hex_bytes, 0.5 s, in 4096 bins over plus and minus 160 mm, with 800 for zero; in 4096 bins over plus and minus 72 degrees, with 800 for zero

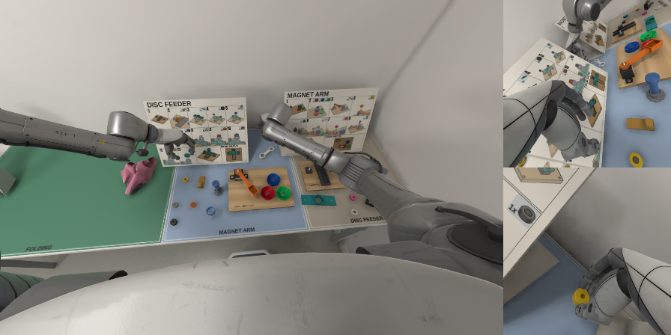R 66 629 612, 0 100 1, -25 -1 97, 21, tips 14 26 134, 26 64 136, 7 62 135, -11 47 60. L -282 561 426, 1 100 0, -81 1 -58, 41, tips 14 -22 134, 25 -79 136, 7 -80 135, -11 -43 71. Base. Head -5 57. Camera 693, 0 84 54, 100 0 0

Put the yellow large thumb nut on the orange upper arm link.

95034A5EC804806721EFB7F47F580A8008008008008008008008008008057FE7FD8008008009A4800800800800800800800800800800800800800800800800800
